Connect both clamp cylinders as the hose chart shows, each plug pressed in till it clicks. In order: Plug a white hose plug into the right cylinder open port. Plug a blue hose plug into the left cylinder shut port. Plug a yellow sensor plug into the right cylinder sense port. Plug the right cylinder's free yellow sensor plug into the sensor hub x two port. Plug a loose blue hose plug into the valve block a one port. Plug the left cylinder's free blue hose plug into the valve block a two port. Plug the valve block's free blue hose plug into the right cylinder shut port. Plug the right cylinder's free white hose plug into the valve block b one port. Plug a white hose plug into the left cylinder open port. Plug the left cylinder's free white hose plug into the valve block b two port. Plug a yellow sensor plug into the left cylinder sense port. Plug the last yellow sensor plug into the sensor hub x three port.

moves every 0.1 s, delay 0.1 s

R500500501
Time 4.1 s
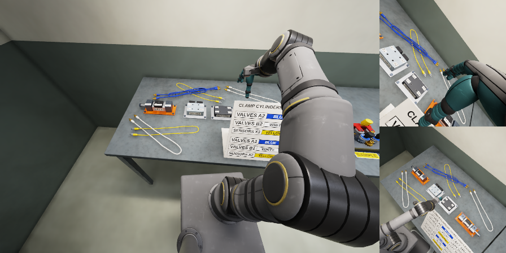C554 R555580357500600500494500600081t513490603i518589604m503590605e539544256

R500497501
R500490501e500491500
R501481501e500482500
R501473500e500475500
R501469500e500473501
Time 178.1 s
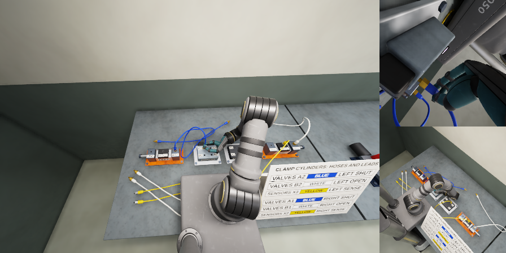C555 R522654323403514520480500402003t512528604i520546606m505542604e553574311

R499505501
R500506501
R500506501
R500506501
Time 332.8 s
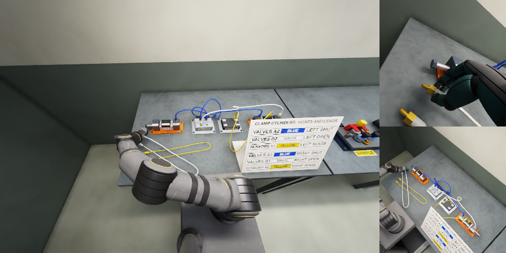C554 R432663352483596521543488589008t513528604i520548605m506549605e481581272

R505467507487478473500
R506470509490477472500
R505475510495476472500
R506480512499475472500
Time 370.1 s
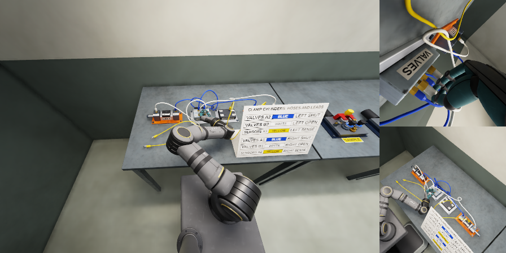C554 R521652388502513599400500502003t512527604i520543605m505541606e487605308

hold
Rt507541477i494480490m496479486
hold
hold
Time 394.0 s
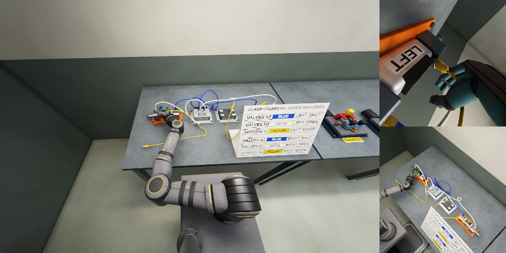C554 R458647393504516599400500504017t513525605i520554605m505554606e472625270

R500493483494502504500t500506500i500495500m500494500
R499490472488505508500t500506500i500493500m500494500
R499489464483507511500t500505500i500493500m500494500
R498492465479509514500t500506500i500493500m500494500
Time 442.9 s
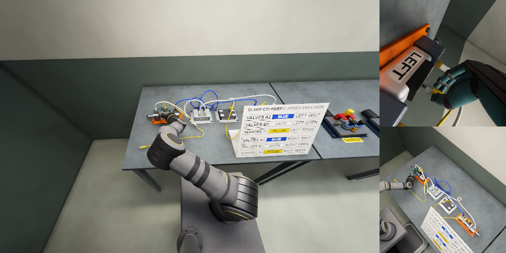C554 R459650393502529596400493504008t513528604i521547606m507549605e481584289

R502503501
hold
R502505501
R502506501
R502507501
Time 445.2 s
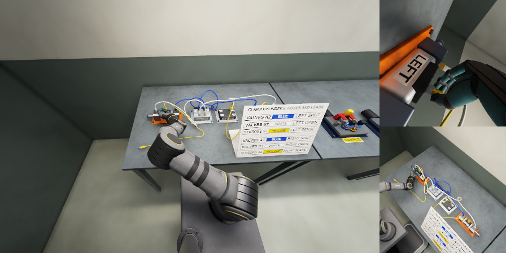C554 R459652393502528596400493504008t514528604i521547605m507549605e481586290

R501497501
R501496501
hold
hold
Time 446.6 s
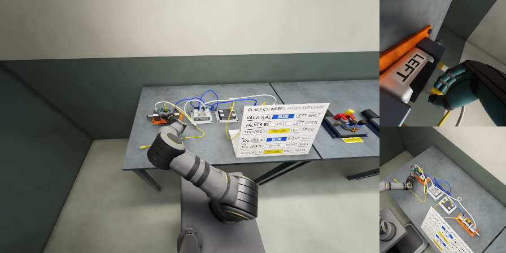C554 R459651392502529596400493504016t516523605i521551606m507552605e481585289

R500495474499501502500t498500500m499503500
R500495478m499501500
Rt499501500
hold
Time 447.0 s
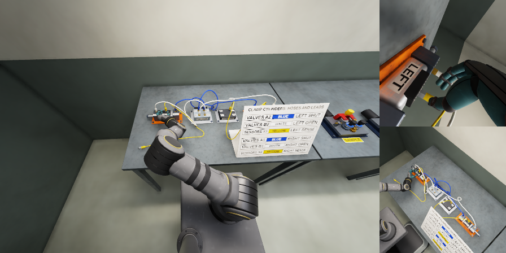C554 R459650385502530595400492505025t514520605i520558606m506558605e481581284

hold
hold
R494497486489507511500
R487495473479513522500
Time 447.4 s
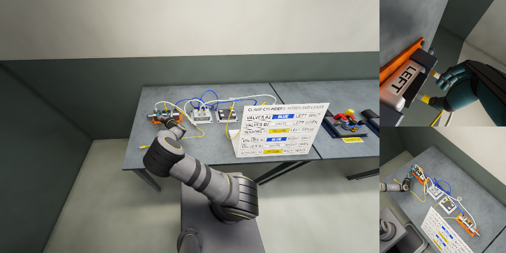C554 R459650384502530595400492505024t513521605i520558606m506558605e481580283

R483494465473516528500
R484495466474515528500
R485497469475514526500
R485498470476514526500e514480489
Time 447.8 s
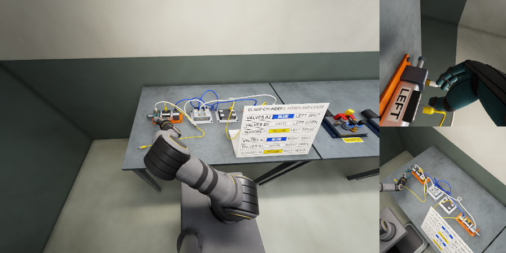C554 R454649375505553585408470524024t513521605i520558606m506558605e486571279

R485499471476514525500e514482490
R485500471475513524500e514484492
R485501471475513523500
R484501471474513523500
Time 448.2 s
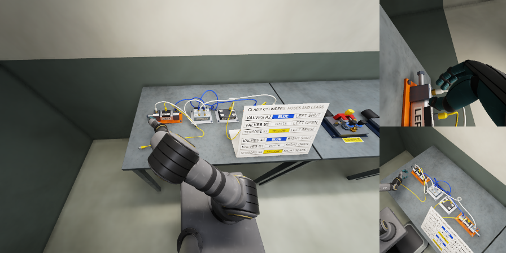C554 R449650366500572570422456545024t513521605i520558606m506558605e490565276

R484503470474514522500
R484504470473514521500
R483505469473514520500
R483506469472514520500
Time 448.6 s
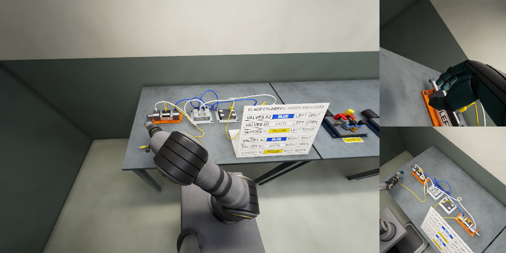C554 R443651355488587548442455568024t513521605i520558606m506558605e494561274

R483509469471515518500
R483511470471514517500
R485512473474512513500
R488513478478510510500
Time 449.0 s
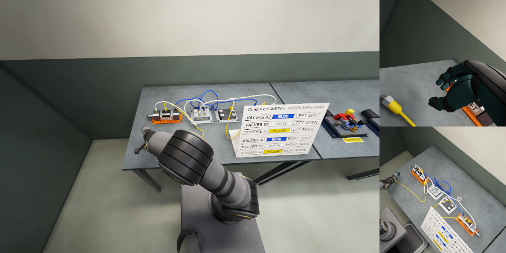C554 R436654343472594519467472590024t513521605i520558606m506558605e496559274

R493509486486506506500
hold
R500501498497501501500
hold
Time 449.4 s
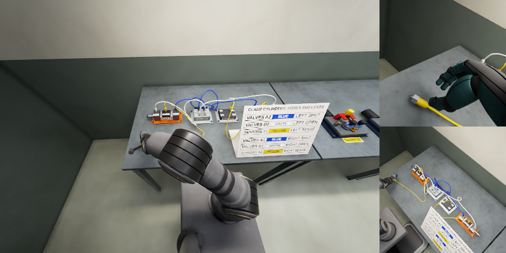C554 R433658337464593504477487596024t513521605i520558606m506558605e496559275

hold
hold
R498506500500499500500
R496514500
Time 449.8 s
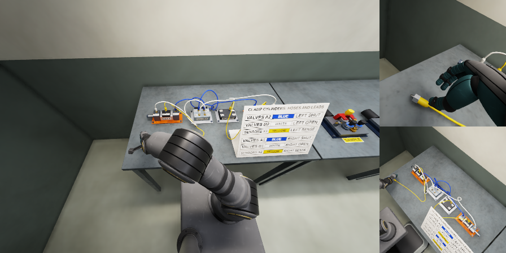C554 R433658336464593503477488597024t513521605i520558606m506558605e496559275

R493523500500498500500
R492527500500498500500
R493526500
R496523500500499501500
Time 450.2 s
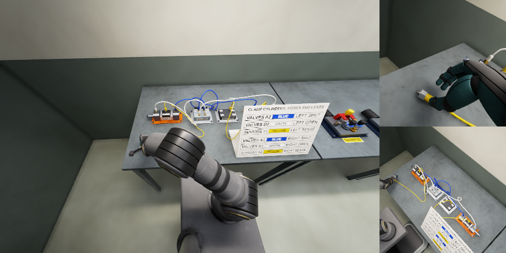C554 R431664336464593502475488596024t513521605i520558606m506558605e493563278

R498517500500499501500
R500512500
R500507500
hold
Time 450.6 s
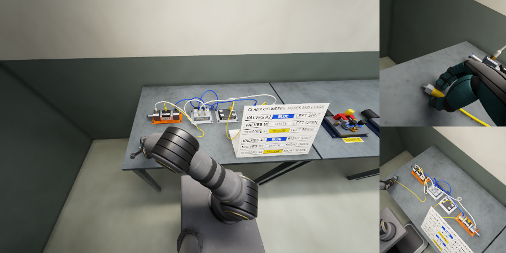C554 R429670336464593502474488596024t514521605i520558606m506558605e490567281

Rt499500500
hold
Rt498499500
hold
Rt499504500i500494500m500495500
R500503501
Ri500493500m500495500
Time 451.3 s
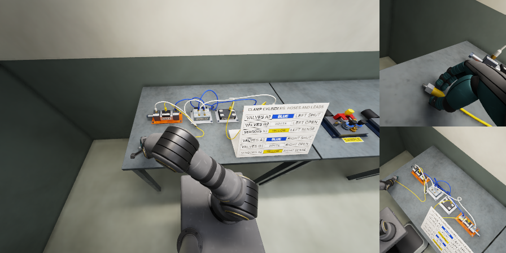C554 R429670336464593502474488596023t514522604i520557606m506557605e490567282

Rt499504500i500493500m500495500
Rt499504500i500493500m500495500
Rt499504500i500493499m500495500
Rt498500500i500498499m500494500
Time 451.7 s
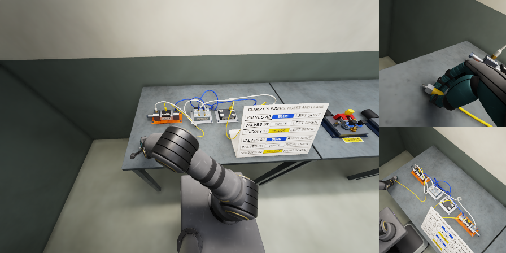C554 R429670336464593502474488596011t514525605i520548606m506550606e490567282

Rt499506498i499496498m499498498
Rt500515495i498492497m499495497
Rt501524491i497489496m499492495
Rt501524490i497488495m499491495
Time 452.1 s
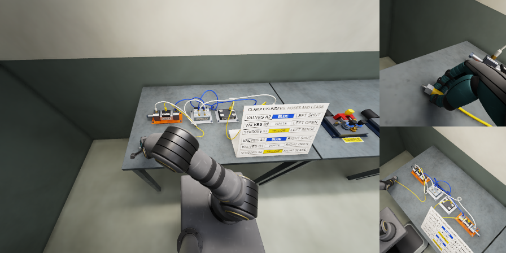C554 R429670336464593502474488596009t514526604i520547605m505548605e490567282

Rt501523491
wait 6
R501500501
R501497501
R501491501
R501485501
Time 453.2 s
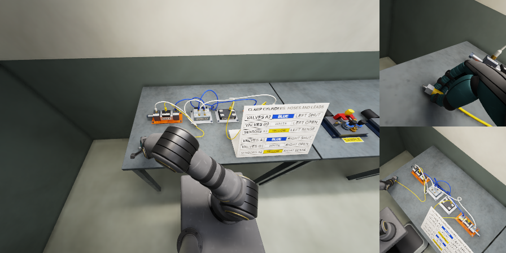C554 R429670336463593502474488596008t514527604i520546605m505548605e490567282

R501484500t501516495i499492497m500494498
R501492500
R501498500
hold
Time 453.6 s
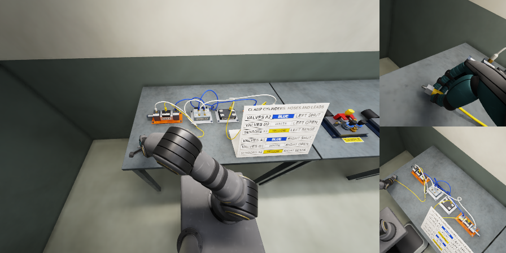C554 R429666336464593502474488596008t513527604i520546605m505548605e492565280

R501501501
hold
hold
hold
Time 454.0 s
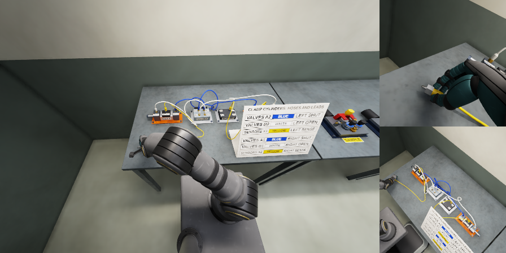C554 R429667336464593502474488596008t513527604i521546605m505549605e492565280

R510491502503499497500
R521483505507497495500
R536473509511496491500
R547467512514496489500
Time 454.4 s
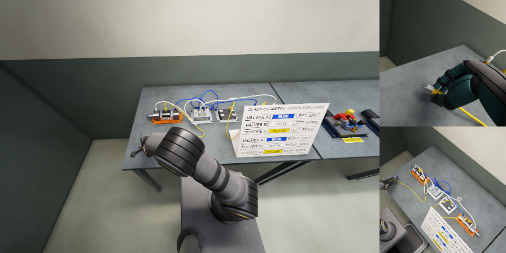C554 R432665337466594504473486595008t513527604i521546605m505549605e493563278

R556466515514497487500t502517494i497491497m500492496
R560468516514499486500t502520492i497490496m500491495
R563471518512500486500t503522491i497489495m499490494
R564475519510502486500t503523491i497488495
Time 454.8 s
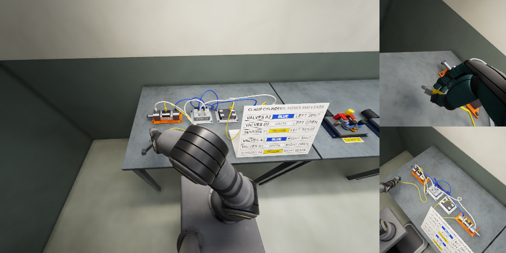C554 R450653342480596520466474590008t513527604i520546606m506548605e502555273

R566478521509504487500m499490495
R566481522508505487500
R567484523506507488500
R567487524505508488500e524492499
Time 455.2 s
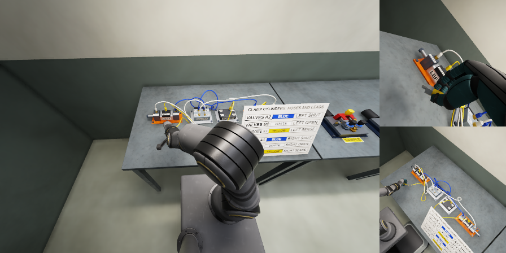C554 R472646349495595530465470589007t513527604i519546606m505548605e513549271

R567490525505509487500
R566493526506509486500
R565495526506508482500
R563497527507508477500
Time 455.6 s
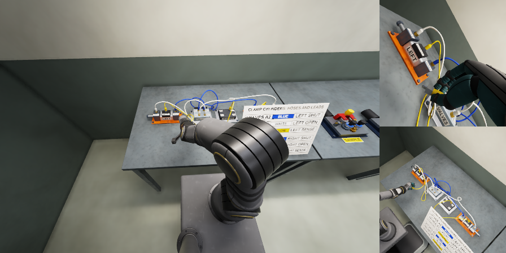C554 R494643357511593535469470590007t513527604i519546606m505548605e520547271

R560499526507507473500
R555502526507506469500
R552504525506505467500
R550506526505504467500
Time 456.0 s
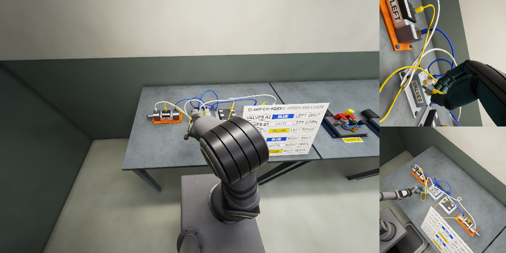C554 R514642365541582540467473590007t513527604i519546606m505548605e515549273

R551508527503505467500
R554510530502506467500
R556513533501507468500
R557516536501507471500
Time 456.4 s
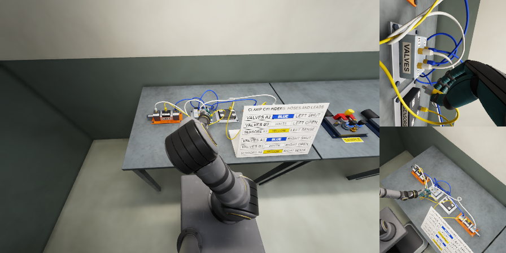C554 R532644374570560539464483592007t514527604i519546606m505548605e499558279

R557520539501507475500
R555523539502507480500
R548523536503506485500
R537521529503504490500
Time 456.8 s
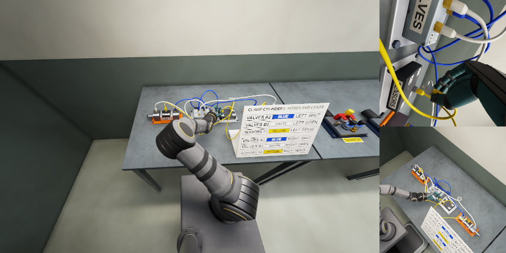C554 R548648384586539534467491594007t514527604i519546606m505548605e489577294

R523515519503502495500
hold
Rt501520493i499489496m500493497
R502501501t501516494i499491496m500494497
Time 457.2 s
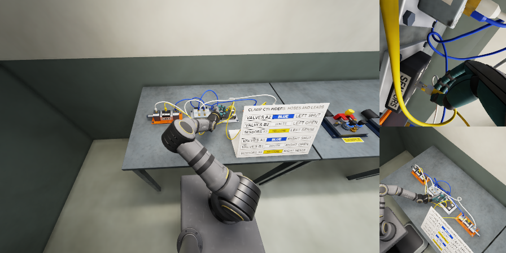C554 R558653391590531531470491595007t514527604i519547606m505548605e489588303

hold
hold
Ri498492497
hold
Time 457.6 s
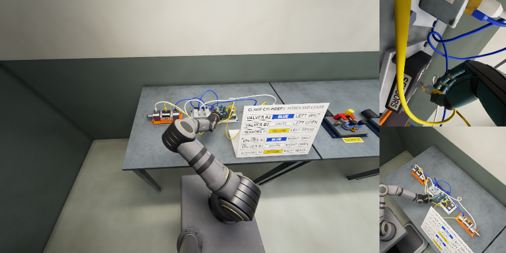C554 R558653392590531532470490595008t514527604i520546605m506549605e489588304

R500500500499500500500
R500500500498500502500
R501501500496500504500
R501502499495500505500
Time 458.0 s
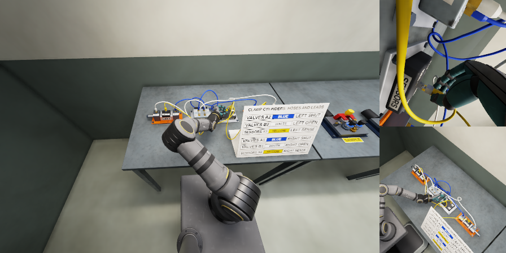C554 R558653391590532531470491595008t514527604i521547606m506549605e489588303

R501503499495500505500
R501503500
R501503500
R501504500
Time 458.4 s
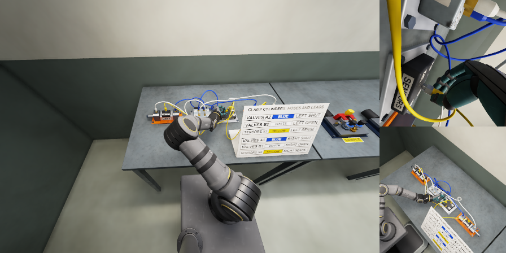C554 R558655391588537530470494595008t514527604i521547606m506549605e491585304

R501504500
R501504500
R501504501
R501503500
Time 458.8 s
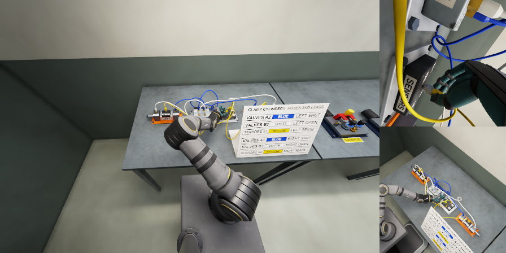C554 R558656391588538530470494595008t514527604i521547606m506549605e492586304

Rt502517494i497491497m499493497
Rt503519493i497490496m499492496
Rt503521491i497489495m499490495
Rt503522491i498488495
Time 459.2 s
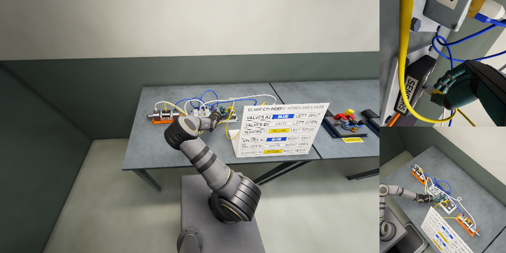C554 R558656391588538530470494595008t513527604i520547606m506549605e492586305

hold
R501502500
R501503500
R502504500
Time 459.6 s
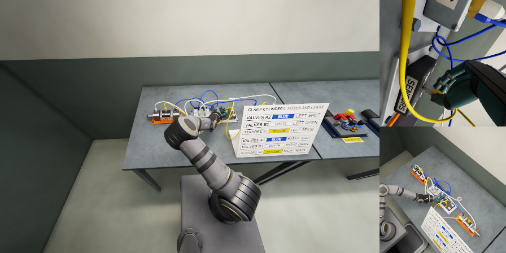C554 R558656391588538530470494595007t513528604i521546606m506549605e492586305

R502505500
R502506500
R502507499
R502507499t505522490
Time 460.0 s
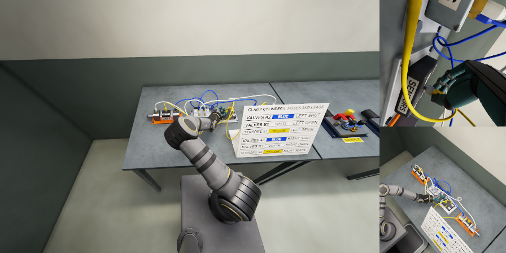C554 R558657392588537530470494595007t513528604i520546605m506549605e492587305

hold
hold
hold
R503505499
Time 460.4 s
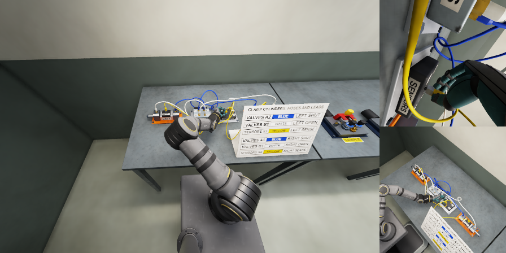C554 R558657392588537530470494595007t513528604i520546605m506549605e492587305

hold
R504506498
R504507498
R504508498
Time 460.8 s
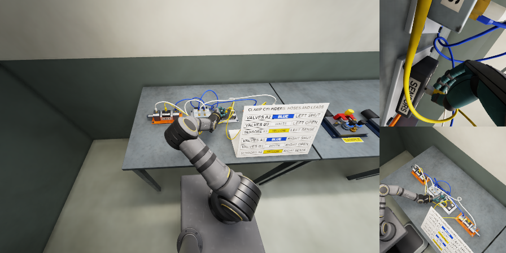C554 R558657392588537530470494595007t513528604i520546606m506549605e492587305

R503509498
R503507499
hold
hold
R503504499
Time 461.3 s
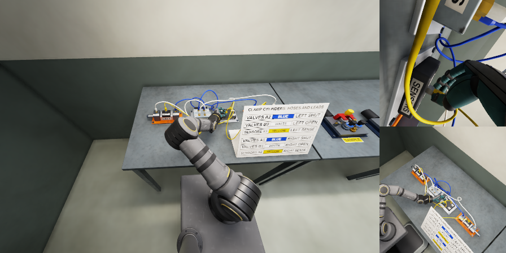C554 R558658391588537530470493595007t513528604i520547606m506549605e492588306

R502502500t506521491i497487494m499489495
R502500500
R501498500
R501497500
R501497500
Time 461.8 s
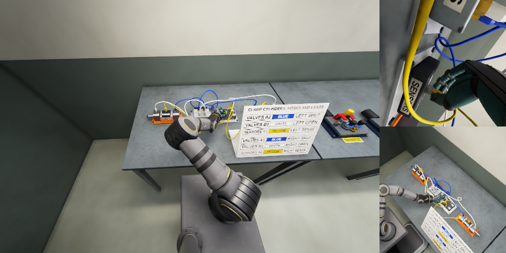C554 R558658391588538530470494595007t515528604i521546605m506548605e492587305

Rt503519493i496489496m498491496
Rt502516495i496491497m498493497
Rt502518494i497490496m498492496
R501498500t503520492i497488495m499491495
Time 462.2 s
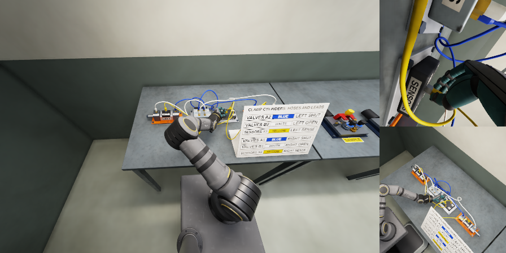C554 R558658391588538529470495595007t516527604i520547606m505548605e492587305

Rt503522491m500490495
Ri497488495
Rt501512497i499494498m500495498
R501500500t499500500i501500500m499500500
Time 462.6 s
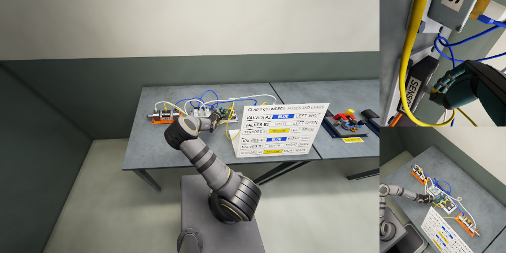C554 R558657391588538529470495595007t517527604i519546606m506548605e492587305

Rt499499500i501501500m499501500
R501501500t500499500i500502500m499502500
Rt500499500i500502500m499502500
R500500500t500498500i500503500m499503500
R498497499t498492499i500511499m500508499
R495493498m500508500
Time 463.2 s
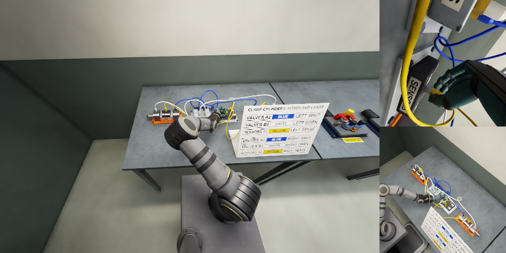C554 R558658391588538530470494595013t516524605i520549606m505551605e492587305

R492489496t497496500i500507500m501506500
R489485494t498500500
R487479490
R486473484
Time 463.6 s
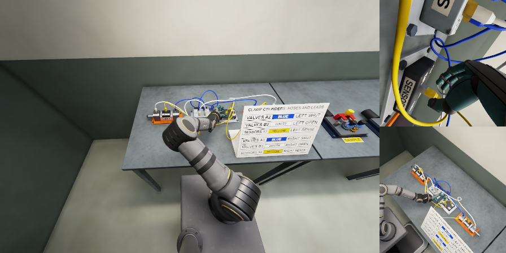C554 R556655390588538530470494595028t514518604i520559606m505558605e490585302

R484468478
R482467474
R481468472
R480470471e489485453
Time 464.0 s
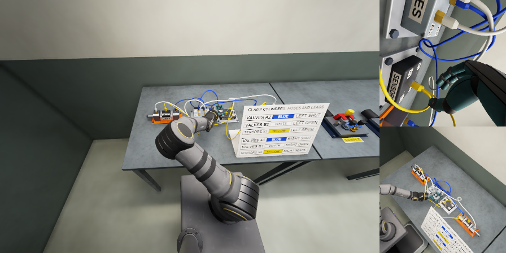C554 R550645384588538530470494595027t513519604i520559606m506559605e488577292

R479471470
R478471470
R478472471
R479474472
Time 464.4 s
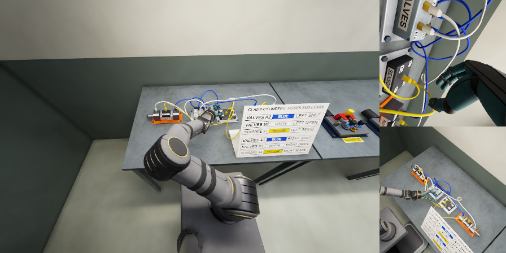C554 R543635374588538530470494595027t513519604i520559606m506559605e484572277

R482478477
R486483482
R492489488
hold
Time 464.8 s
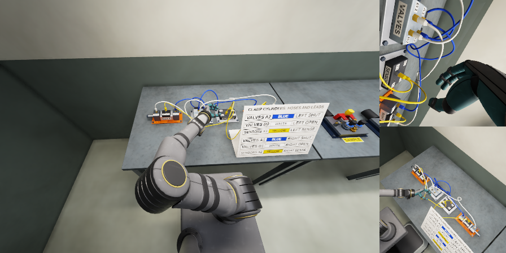C554 R537627366588538530470494595027t513519604i520559606m506559605e485569263

hold
hold
hold
hold
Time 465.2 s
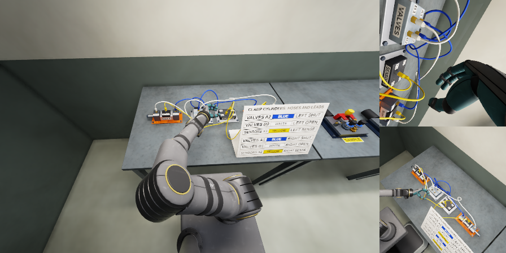C554 R535626364588538530470494595027t513519604i520559606m506559605e486567261

hold
hold
hold
hold
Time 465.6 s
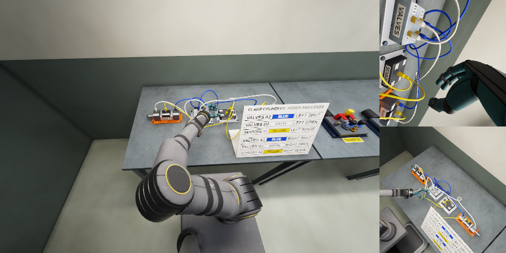C554 R535626364588538529470494595027t513519604i520559606m506559605e486567261

hold
hold
hold
hold
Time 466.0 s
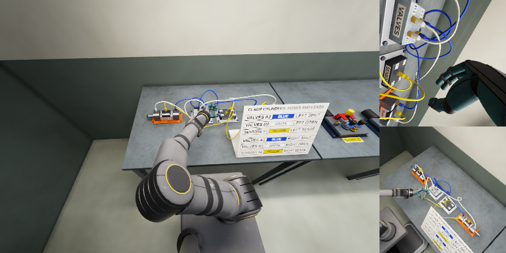C554 R535626364588538529470494595027t513519604i520559606m506559605e486567261

done
